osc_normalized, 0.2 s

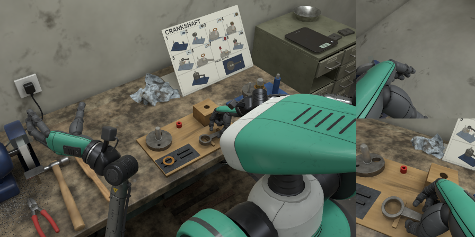R 481 -212 49, 4 42 -90, 99 -11 0, 17, tips 15 24 124, 15 69 125, 6 44 75, -10 40 66, -21 39 60. L 507 304 422, 94 -30 17, -29 -95 -11, 96, tips 15 12 123, 21 -106 124, 4 -106 125, -13 -107 122, -28 -104 102. Base. Camera -171 461 938, 60 -46 -66, -63 -77 -3

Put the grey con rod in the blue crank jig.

[0.002, 0.021, -0.070, 0.000, 0.000, 0.000, 0.64, 0.000, 0.000, 0.000, 0.000, 0.000, 0.000, 0.000, 0.000, 0.000, 0.000, 0.000, 0.000, 0.000, 0.000, 0.000, 0.000, 0.000, 0.000, 0.000, 0.000, 0.000, -1.00, 0.000, 0.000, 0.000, 0.000, 0.000, 0.000, 0.000, 0.000, 0.000, 0.000, 0.000, 0.000, 0.000, 0.000, 0.000, 0.000, 0.000, 0.000]
